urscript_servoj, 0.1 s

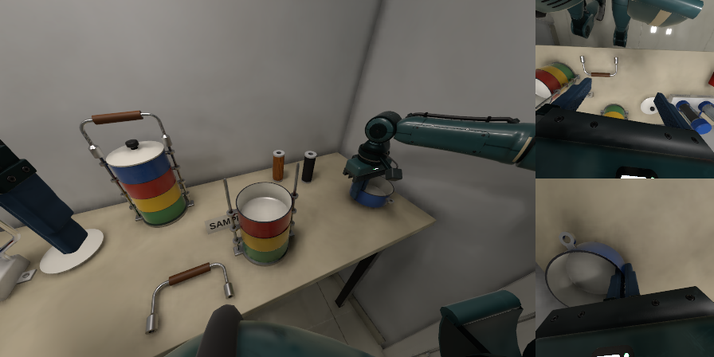R joints 111 65 -116 100 98 -82 23, 453 -361 33, 0 -1 -100, -16 99 0, 4. L joints 149 56 -99 128 -39 101 -106, 242 197 263, 0 0 -100, 0 100 0, 110. Torso joints 260. Base. Camera 114 -18 401, 77 -16 -61, -20 -98 0
servoj([1.9444, 1.1312, -2.0276, 1.7416, 1.7020, -1.4350, 0.4074]) # right
rq_move(246) # right
servoj([2.6014, 0.9749, -1.7289, 2.2256, -0.6845, 1.7705, -1.8443]) # left
rq_move(0) # left
set_torso([0.260])
set_base([0.000, 0.000, 0.0000])

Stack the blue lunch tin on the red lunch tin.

servoj([1.9865, 1.1250, -1.9895, 1.7711, 1.7308, -1.5015, 0.3753]) # right
rq_move(255) # right
